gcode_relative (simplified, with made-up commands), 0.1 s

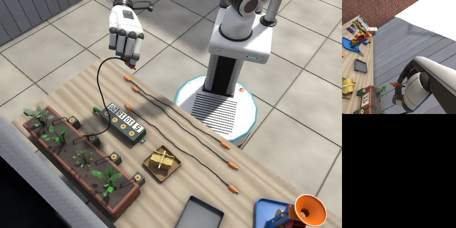R 628 -341 424, 60 -3 -80, 66 58 48, 1, tips 24 49 155, 26 78 157, 9 64 89, -14 61 79, -31 59 72. Base. Camera 1199 -40 1086, -53 -13 -83, -26 96 1

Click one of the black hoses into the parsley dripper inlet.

G91 G1 X5.8 Y-9.2 Z18.1 A-0.8 B-0.7 C0.4 S0.0
